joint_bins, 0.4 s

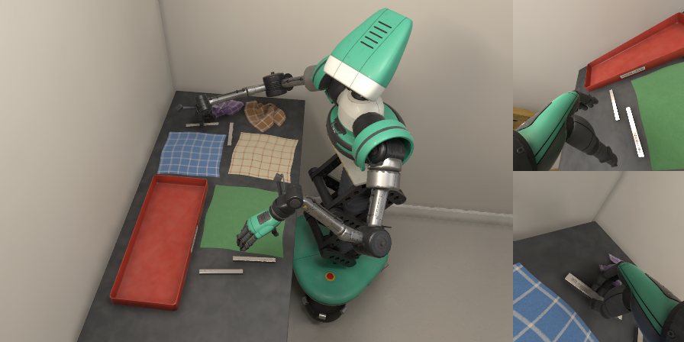R joints 54 41 -43 68 20 -104 104, 558 -453 868, 1 0 -100, -11 -99 0, 11, tips 16 32 125, 24 59 125, 7 58 125, -10 43 56, -22 42 51. L joints 30 46 0 116 45 -96 19, 497 329 1034, 0 0 -100, -100 0 0, 96, tips 15 12 123, 21 -106 124, 4 -106 125, -13 -107 122, -28 -104 102. Torso joints 275. Base. Camera 707 1112 2229, -17 -65 -74, -97 26 0

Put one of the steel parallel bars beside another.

128 127 128 127 128 129 128 43 128 114 132 129 136 130 128 136 130 128 128 128 128 128 128 128 128 128 128 128 128 128 255 128 128 128 128 128 128 128 128 128 128 128 128 128 128 128 128 128 128 128
